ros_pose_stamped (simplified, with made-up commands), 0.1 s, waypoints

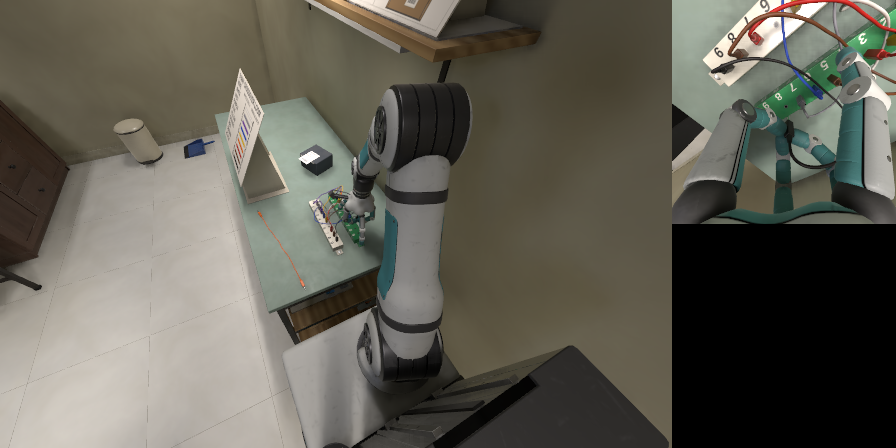R 500 -164 76, 2 2 -100, -1 -100 -2, 3, tips 0 -9 132, 89 -29 146, 7 11 133, -4 4 130, -89 -29 145. Base. Head -25 51. Camera 11 154 780, 57 -27 -78, -42 -91 0
pose: {position: {x: 0.5004, y: -0.1645, z: 0.0756}, orientation: {x: -1.000, y: 0.006, z: -0.012, w: 0.008}}
gripper: {position: 0.0032}
thumb: {thumb_x: 0.0000, thumb_y: -0.0091, thumb_z: 0.1317}
index: {index_x: 0.0887, index_y: -0.0286, index_z: 0.1455}
middle: {middle_x: 0.0071, middle_y: 0.0115, middle_z: 0.1328}
ring: {ring_x: -0.0044, ring_y: 0.0043, ring_z: 0.1295}
little: {little_x: -0.0892, little_y: -0.0290, little_z: 0.1448}
base: {forward: 0.0000, left: 0.0000, turn_left: 0.000}
head: {pan: -0.438, tilt: 0.893}

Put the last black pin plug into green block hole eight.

pose: {position: {x: 0.5030, y: -0.1589, z: 0.0613}, orientation: {x: -0.999, y: -0.033, z: 0.014, w: -0.020}}
gripper: {position: 0.0000}
thumb: {thumb_x: 0.0000, thumb_y: -0.0041, thumb_z: 0.1276}
index: {index_x: 0.0886, index_y: -0.0285, index_z: 0.1456}
middle: {middle_x: 0.0031, middle_y: 0.0044, middle_z: 0.1276}
ring: {ring_x: -0.0023, ring_y: 0.0032, ring_z: 0.1283}
little: {little_x: -0.0893, little_y: -0.0290, little_z: 0.1448}
base: {forward: 0.0002, left: -0.0006, turn_left: 0.001}
head: {pan: -0.434, tilt: 0.894}
